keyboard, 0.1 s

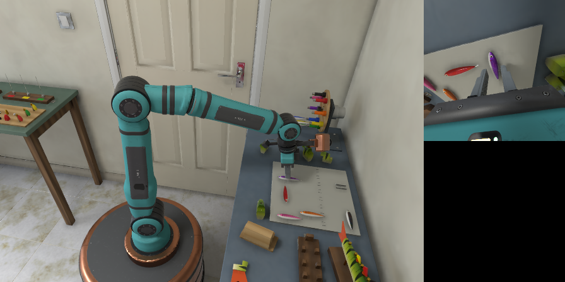R 313 826 863, 17 98 -4, 20 0 98, 29. Base. Camera 875, 0 61 79, 100 0 0

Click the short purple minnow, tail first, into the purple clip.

> f4
